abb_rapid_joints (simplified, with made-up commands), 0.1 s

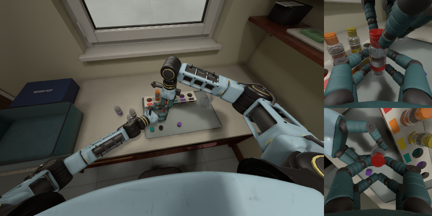R joints 65 30 -70 99 70 -100 93, 462 -94 127, -1 0 -100, 87 -49 0, 17, tips 18 -17 130, 19 17 130, -19 5 126, -19 -5 126. L joints 23 30 -65 99 -11 -7 137, 470 -75 72, 56 -80 -21, -82 -58 1, 25, tips 18 20 130, 19 -20 131, -19 -20 131, -19 22 130. Torso joints 695. Base. Head -8 56. Camera 124 -10 603, 55 -8 -83, -14 -99 0
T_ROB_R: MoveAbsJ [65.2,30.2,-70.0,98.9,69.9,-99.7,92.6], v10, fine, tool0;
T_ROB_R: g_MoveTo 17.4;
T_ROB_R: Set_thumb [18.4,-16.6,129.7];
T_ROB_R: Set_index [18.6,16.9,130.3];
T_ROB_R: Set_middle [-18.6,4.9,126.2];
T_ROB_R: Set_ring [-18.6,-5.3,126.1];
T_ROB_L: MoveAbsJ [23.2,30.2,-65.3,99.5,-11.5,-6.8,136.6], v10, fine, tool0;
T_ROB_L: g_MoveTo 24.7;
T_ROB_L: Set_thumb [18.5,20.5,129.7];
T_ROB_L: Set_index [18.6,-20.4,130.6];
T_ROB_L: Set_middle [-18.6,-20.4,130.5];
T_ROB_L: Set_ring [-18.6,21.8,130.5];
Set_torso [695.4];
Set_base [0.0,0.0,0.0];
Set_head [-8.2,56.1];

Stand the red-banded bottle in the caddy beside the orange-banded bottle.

T_ROB_R: MoveAbsJ [62.8,29.2,-67.4,99.8,68.0,-101.7,117.1], v150, fine, tool0;
T_ROB_R: g_MoveTo 2.7;
T_ROB_R: Set_thumb [19.1,5.8,119.1];
T_ROB_R: Set_index [18.6,-16.7,111.4];
T_ROB_R: Set_middle [-18.6,-15.1,113.9];
T_ROB_R: Set_ring [-18.6,15.3,113.0];
T_ROB_L: MoveAbsJ [23.1,30.1,-65.3,99.5,-11.6,-7.0,136.5], v10, fine, tool0;
T_ROB_L: g_MoveTo 10.0;
T_ROB_L: Set_thumb [18.4,5.5,124.6];
T_ROB_L: Set_index [18.6,4.8,119.5];
T_ROB_L: Set_middle [-18.6,3.8,120.8];
T_ROB_L: Set_ring [-18.6,-2.1,120.8];
Set_base [-0.2,-0.2,0.0];
